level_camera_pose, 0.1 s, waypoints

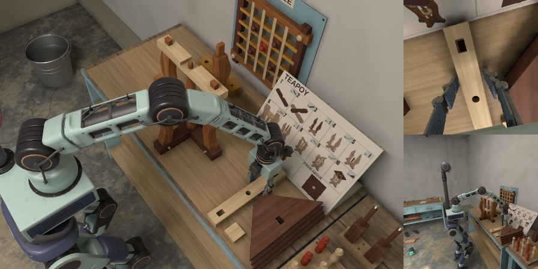R 213 1202 664, 0 100 0, 62 0 -79, 60. Base. Camera 1247, 1 81 59, 100 -1 0
R553801416500600500562500421060 B500500500

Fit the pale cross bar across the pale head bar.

R553802416501600500562500421060
